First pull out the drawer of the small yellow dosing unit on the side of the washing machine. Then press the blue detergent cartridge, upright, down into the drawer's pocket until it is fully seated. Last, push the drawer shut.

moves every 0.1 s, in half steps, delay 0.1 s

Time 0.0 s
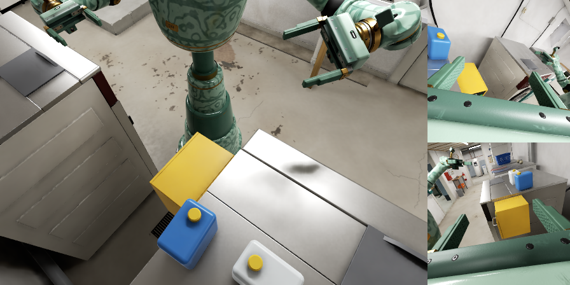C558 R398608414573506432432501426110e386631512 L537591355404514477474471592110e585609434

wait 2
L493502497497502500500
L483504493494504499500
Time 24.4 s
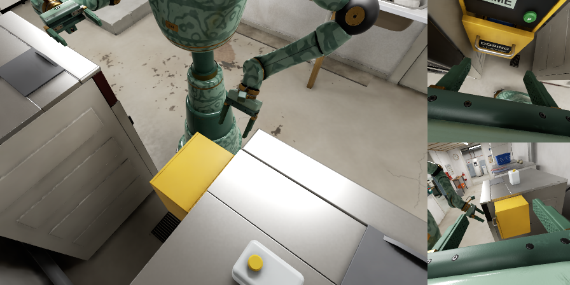C558 R398608413573506432432501426110e386631512 L505682374463580452420500561090e579590392

hold
L501502502
hold
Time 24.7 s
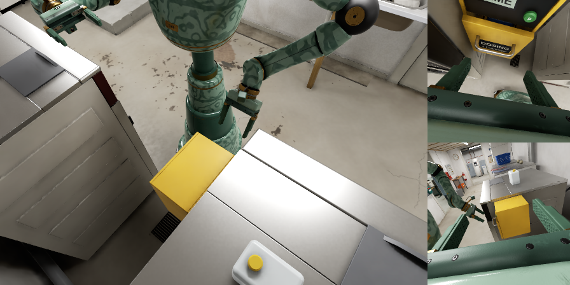C558 R398608414573506432432501426110e386631512 L505682374463580452420500561090e579590392

L500500500
hold
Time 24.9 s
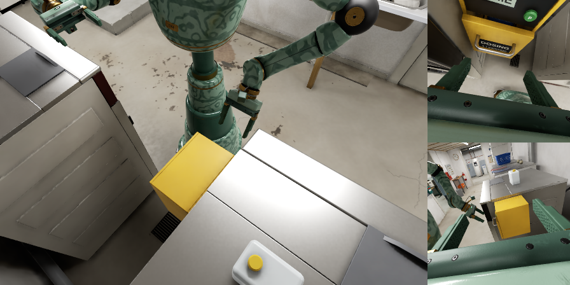C558 R398608413573506432432501426110e386631512 L505683374463580452420500561090e579590392

hold
hold
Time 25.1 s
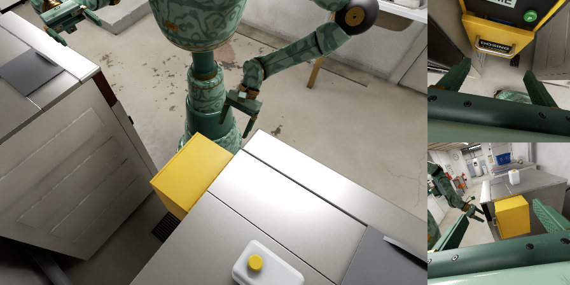C558 R398608413573506432432501426110e386631512 L505682374463580452420500561090e579590392

hold
hold
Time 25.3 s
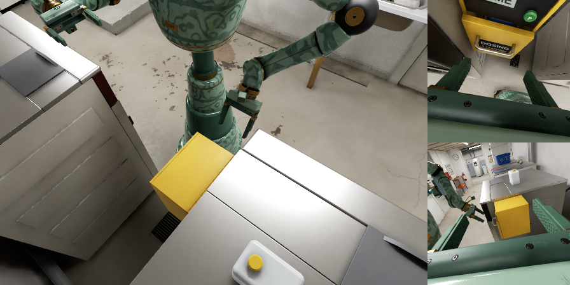C558 R398608413573506432432501426110e386631512 L505682374463580452420500561090e579590392

hold
hold
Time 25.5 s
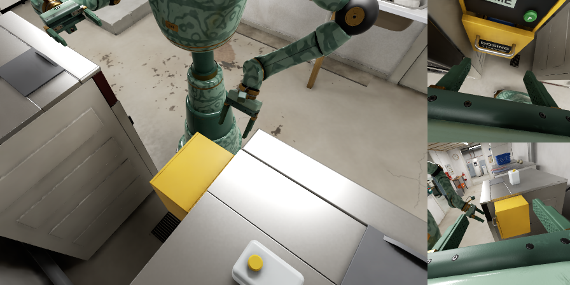C558 R398608413573506432432501426110e386631512 L505682374463580452420500561090e579590392

done
